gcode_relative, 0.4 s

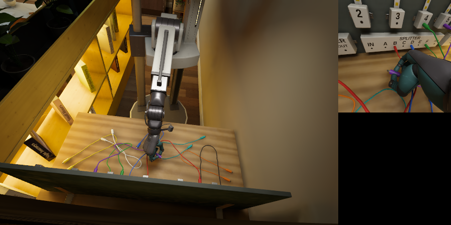R 705 -95 78, 26 40 -88, 71 -70 -11, 0, tips 17 36 105, 19 56 103, 7 32 74, -8 28 67, -17 30 58. Base. Camera 1011 -160 899, -57 15 -81, 12 99 9

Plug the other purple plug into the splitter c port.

G91 G1 X-1.1 Y-24.6 Z50.8 A2.2 B1.8 C-17.9 S0.3
M100 (middle) 0.1 0.5 -1.4
M100 (ring) 0.1 -0.4 -1.0
M100 (little) -0.3 0.9 -0.8
